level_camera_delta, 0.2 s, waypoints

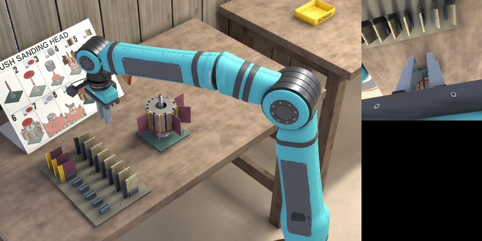R -254 1047 1242, 0 100 1, -66 -1 75, 18. Camera 2025, -2 65 76, 100 3 0

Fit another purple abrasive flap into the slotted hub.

R432531449499500500500
